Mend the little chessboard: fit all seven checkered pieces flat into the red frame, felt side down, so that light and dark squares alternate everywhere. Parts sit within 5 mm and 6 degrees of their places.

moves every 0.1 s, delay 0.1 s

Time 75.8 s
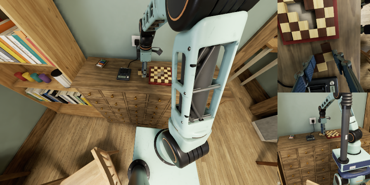C558 R509619370499600500511500401050e521508294 E506557

R542497512500452500500
R541500511500453500500
R540503511500452500500
R538506511500452500500
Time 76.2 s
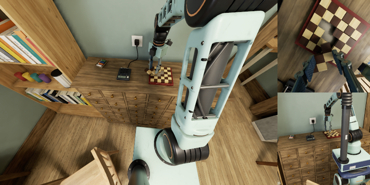C558 R527618375499600500572501431050e530509297 E506557

R530508509501460500500
R519508506501470499500
R509506502500483499500
R502503500500492500500
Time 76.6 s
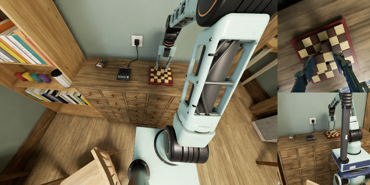C558 R540621379499600500599501483050e536511301 E506557

R500500500
hold
hold
R500501500
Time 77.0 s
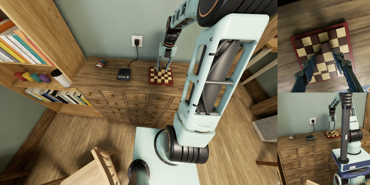C558 R540621379499600500599501490050e537511301 E506557

R500503500500500499500
R499505500
R499505501
R500504501501500500500
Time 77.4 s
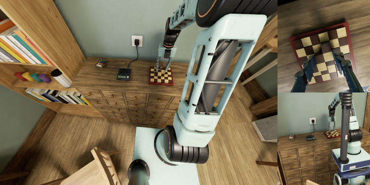C558 R540623379500600500599500490050e537511301 E506557

R501504500
R500504499
R500505500
R500505500
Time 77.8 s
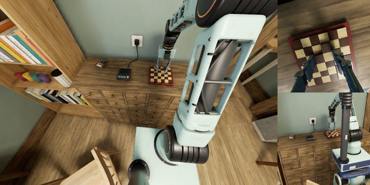C558 R540624379500600501599500490050e537511302 E506557

R500504500
R500503500
hold
hold
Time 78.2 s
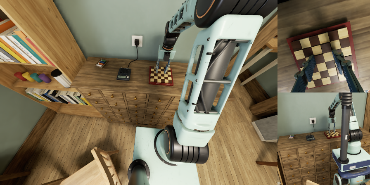C558 R540626379500600501599500490050e537512303 E506557

hold
R500500500500500500540
R500500500500500500540
R500500500500500500540
R500500500500500500540
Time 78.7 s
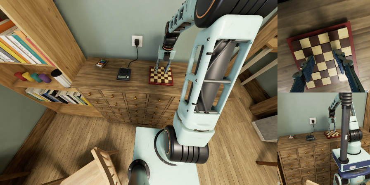C558 R540626379500600501599500490061e537512303 E506557

R500500500500500500540
R500500500500500500540
R500500500500500500536
hold
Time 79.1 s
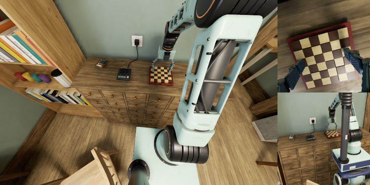C558 R540626379500600501599500490116e537512303 E506557

hold
hold
R500496500
R500489500
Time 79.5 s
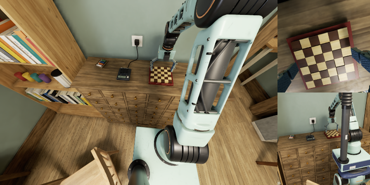C558 R540626379500600501599500490138e537512303 E506557

R500479494
R499468484
R498462475499500500500
R498459472
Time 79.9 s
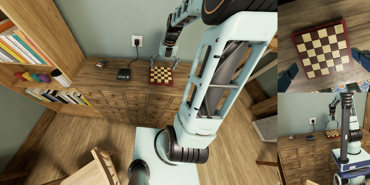C558 R540615375500600501599500490138e536509297 E506557

R499468477
R499480484
R500491490
R500497496
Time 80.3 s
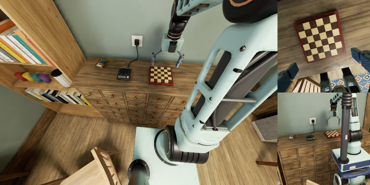C558 R539603366500600501600500490138e536503284 E506557

hold
hold
hold
hold
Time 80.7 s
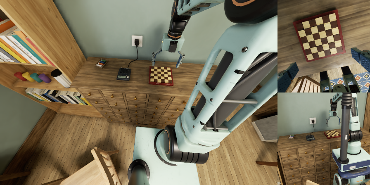C558 R540603365500600500600500490138e536503283 E506557

hold
hold
hold
hold
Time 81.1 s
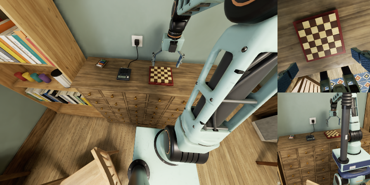C558 R540603365500600500600500490138e536503283 E506557

hold
hold
hold
hold
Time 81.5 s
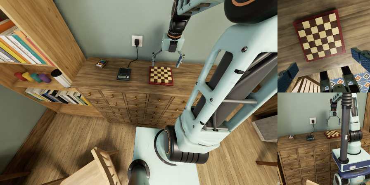C558 R540603365500600500600500490138e536503283 E506557

done
